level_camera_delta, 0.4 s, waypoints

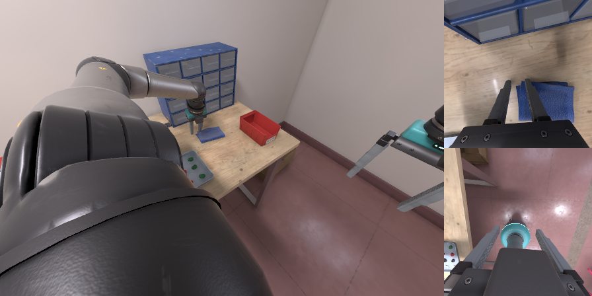R 316 273 150, 0 100 0, 58 0 -82, 80. L -127 462 557, -16 96 21, 87 4 49, 30. Camera 1262, 0 72 69, 100 0 0

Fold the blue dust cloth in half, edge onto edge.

R500500500 L503487501499481495500
